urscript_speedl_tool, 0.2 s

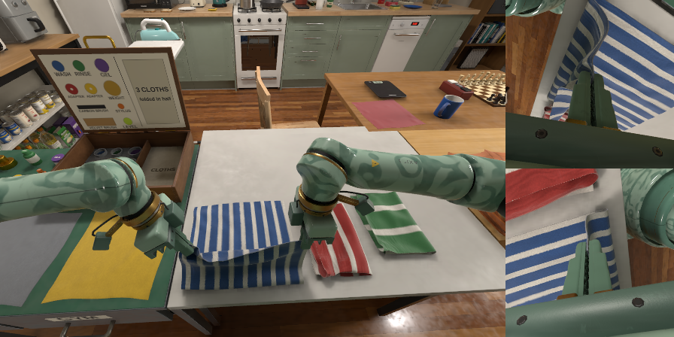R 117 440 200, -1 99 -16, 5 -16 -99, 2. L -144 441 187, 38 92 -11, -27 22 94, 2. Base. Head 0 46. Camera 1327, 0 72 70, 100 0 0

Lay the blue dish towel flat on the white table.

speedl(in_tool([0.001, -0.010, 0.075, 0.00, 0.00, 0.00]), a=5) # right
rq_move(255) # right
speedl(in_tool([0.026, 0.014, 0.070, 0.00, 0.00, 0.00]), a=5) # left
rq_move(255) # left
set_base([0.000, 0.000, 0.00])
set_head([0.00, 0.00])
